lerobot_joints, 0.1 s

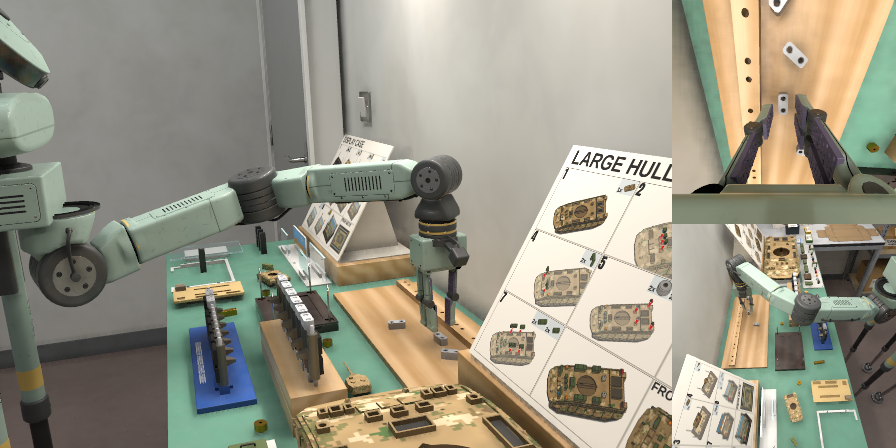R joints -18 103 91 65 78 95 39, 838 -162 862, 0 0 -100, -100 -6 0, 28. Torso joints 567. Base. Camera 412 -1143 1275, 24 95 -22, 96 -26 -6
{"j1.pos": -18.2, "j2.pos": 103.4, "j3.pos": 90.7, "j4.pos": 64.9, "j5.pos": 77.5, "j6.pos": 95.3, "j7.pos": 39.2, "grip.pos": 23, "t1.pos": 566.8, "forward.pos": 0.0, "left.pos": 0.0, "turn_left.pos": 0.0}

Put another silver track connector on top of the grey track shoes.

{"j1.pos": -18.4, "j2.pos": 102.5, "j3.pos": 91.2, "j4.pos": 65.4, "j5.pos": 78.1, "j6.pos": 94.3, "j7.pos": 39.6, "grip.pos": 23, "t1.pos": 566.8, "forward.pos": 0.0, "left.pos": -0.2, "turn_left.pos": 0.0}
